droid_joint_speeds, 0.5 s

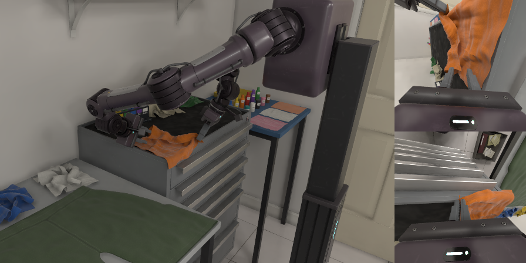R joints 68 16 -105 109 -56 -45 157, 361 69 996, 33 26 -91, -25 95 18, 2. L joints 48 45 -64 56 -68 39 90, 514 208 1001, 0 -86 -52, 1 52 -86, 31. Torso joints 929. Base. Camera -286 1139 1545, 49 -78 -39, -83 -55 7

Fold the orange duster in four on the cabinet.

[0.00, 0.00, 0.00, 0.00, 0.00, 0.00, 0.00, 0.98, -0.16, -0.03, 0.15, 0.12, 0.12, -0.06, 0.12, 0.69, 0.000, 0.000, 0.000, 0.000]
